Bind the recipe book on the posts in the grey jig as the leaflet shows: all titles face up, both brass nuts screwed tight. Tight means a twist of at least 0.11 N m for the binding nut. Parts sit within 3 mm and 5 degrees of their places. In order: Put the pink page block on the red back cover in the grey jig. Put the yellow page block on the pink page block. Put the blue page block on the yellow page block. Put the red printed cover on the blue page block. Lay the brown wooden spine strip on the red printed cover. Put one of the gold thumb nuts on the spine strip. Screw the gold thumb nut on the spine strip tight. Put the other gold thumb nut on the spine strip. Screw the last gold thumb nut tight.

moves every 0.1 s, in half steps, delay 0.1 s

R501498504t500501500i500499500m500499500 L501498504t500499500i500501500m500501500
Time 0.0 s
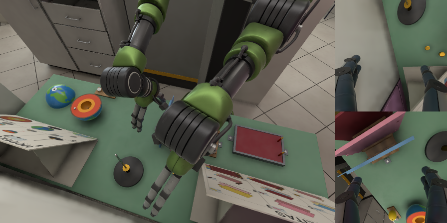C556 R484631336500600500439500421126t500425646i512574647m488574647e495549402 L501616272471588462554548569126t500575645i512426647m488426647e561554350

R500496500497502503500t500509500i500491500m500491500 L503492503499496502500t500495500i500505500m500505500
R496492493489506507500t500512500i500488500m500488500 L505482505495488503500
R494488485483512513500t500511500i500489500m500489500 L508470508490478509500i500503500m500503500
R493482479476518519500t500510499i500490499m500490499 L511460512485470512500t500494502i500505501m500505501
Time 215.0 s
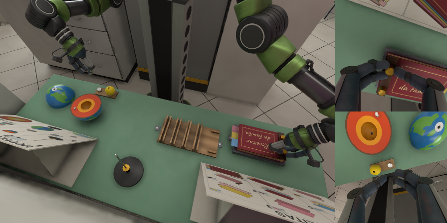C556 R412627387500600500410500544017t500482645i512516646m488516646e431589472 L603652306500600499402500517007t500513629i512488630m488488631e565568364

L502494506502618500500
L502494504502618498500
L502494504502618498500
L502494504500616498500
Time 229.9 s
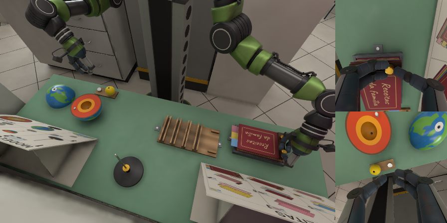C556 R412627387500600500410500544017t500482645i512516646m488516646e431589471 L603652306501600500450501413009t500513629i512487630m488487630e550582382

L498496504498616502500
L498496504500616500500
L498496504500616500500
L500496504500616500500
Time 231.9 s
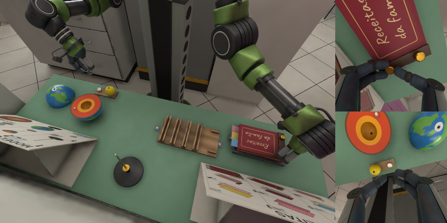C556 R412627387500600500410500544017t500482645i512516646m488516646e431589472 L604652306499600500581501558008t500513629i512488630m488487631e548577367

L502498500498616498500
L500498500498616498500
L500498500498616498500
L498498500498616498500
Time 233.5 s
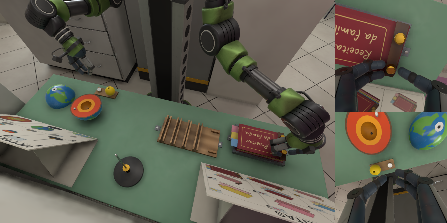C556 R412627387500600500410500544017t500482645i512516646m488516646e431589471 L604651306499600500600501497024t500521630i512480631m488480631e541584381

L500494504502366498500
L498496504502366498500
L498494504504368500500
L498496504504368502500
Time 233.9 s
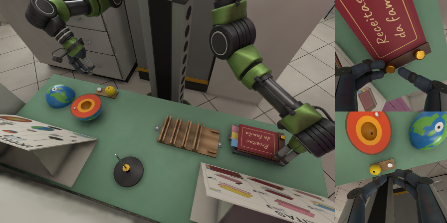C556 R412627387500600500410500544017t500482645i512516646m488516646e431589472 L604651306500600499578500563025t500522630i512480631m488479631e547578368

L498494506502368502500
L496496506502366502500
L496494506502366502500
L496494504500366502500
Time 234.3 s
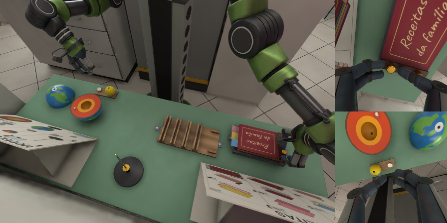C556 R412627387500600500410500544017t500482645i512516646m488516646e431589472 L604651306501600500498500600025t500522630i512479631m488479631e557567357

L496494504500366502500
L496496504500368504500
L496496502498368504500
L496498502498366502500
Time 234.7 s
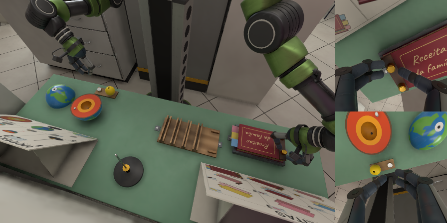C556 R412627387500600500410500544017t500482645i512516646m488516646e431589472 L604651306501600500433501574025t500522630i512479631m488479631e565562356

L496498500498366502500
L498498500498366502500
L498498500496366502500
L498498500496366500500
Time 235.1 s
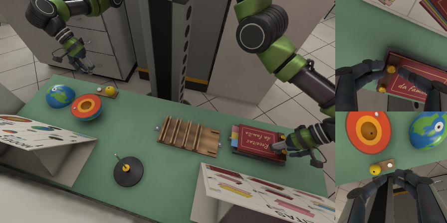C556 R412627387500600500410500544017t500482645i512516646m488516646e431589472 L604651306501600501400501492025t500522630i512479631m488479631e564569365

L498498500496366500500
L498498500496366500500
L498498500496366500500
L500498500498366500500
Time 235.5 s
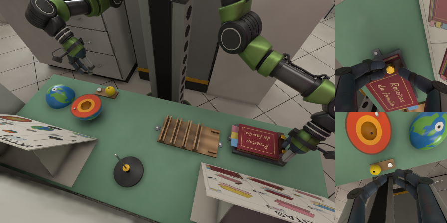C556 R412627387500600500410500544017t500482645i512516646m488516646e431589472 L604651306500600501430501429025t500522630i512479631m488479631e555579377

L500498500498368498500
L502500500498370498500
L500500500496380496500
L502500500496404496500
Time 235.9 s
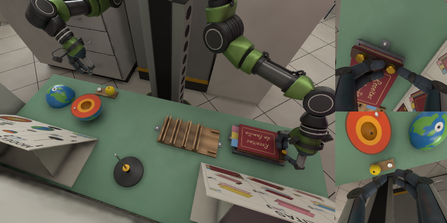C556 R412627387500600500410500544017t500482645i512516646m488516646e431589471 L604651306499600502512502401025t500522630i512479631m488479631e546584385

L500498498496434496500t500495500i500505500m500505500
L500498500498464496500
L500498502500484498500t500495500i500505500m500505500
Lt500495500i500505500m500505500
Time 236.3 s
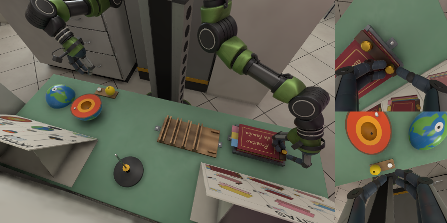C556 R412627387500600500410500544017t500482645i512516646m488516646e431589471 L604651305500600500549500413017t500518630i512483631m488483631e541586387

Lt500495500i500505500m500505500
Lt500495500i500505500m500505500
Lt500499500i500505500m500501500
Lt500498499i500501499m500502499
L498498502500504500500t500495496i500503497m500504497
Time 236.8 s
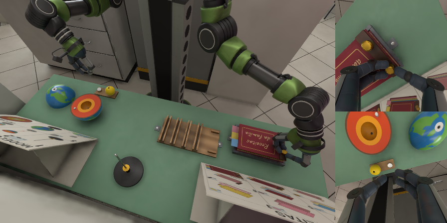C556 R412627387500600500410500544017t500482645i512516646m488516646e431589471 L604651306500600500549500413010t500514630i512487632m488487632e541586387

L500498502500520500500t500491494i500505496m500506496
L498498500500540500500
L498496502498568500500i500507496m500506497
L498496502498590500500
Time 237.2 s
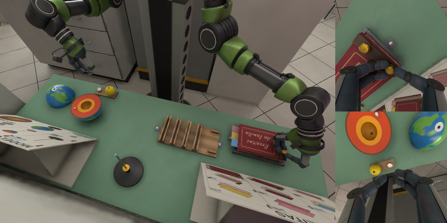C556 R412627387500600500410500544017t500482645i512516646m488516646e431589471 L604652305500600501536501407008t500513629i512487631m488488630e542586387

L498496502498602500500t500492495
L498496500498606500500t500491495i500508496m500507497
L498496500498608500500t500490494i500509495m500508496
L498496502498608502500t500489494
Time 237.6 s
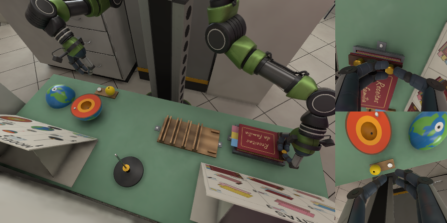C556 R412627387500600500410500544017t500482645i512516646m488516646e431589471 L603652305501600501476501403008t500513629i512487630m488488630e547584384

L498496502498608502500
L498496504498606502500t500490494i500510495
L498496504498606502500
L498494504500606502500
